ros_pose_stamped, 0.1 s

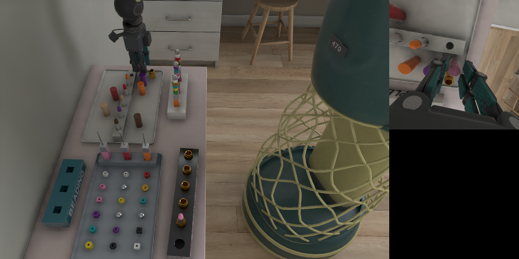R 606 -432 62, -2 0 -100, -49 -87 1, 30. Camera 716 446 796, -20 -57 -79, -94 34 0
pose: {position: {x: 0.6061, y: -0.4324, z: 0.0623}, orientation: {x: 0.967, y: -0.255, z: -0.008, w: 0.003}}
gripper: {position: 0.0295}

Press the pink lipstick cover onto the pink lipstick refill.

pose: {position: {x: 0.6053, y: -0.4327, z: 0.0518}, orientation: {x: 0.967, y: -0.255, z: -0.007, w: 0.003}}
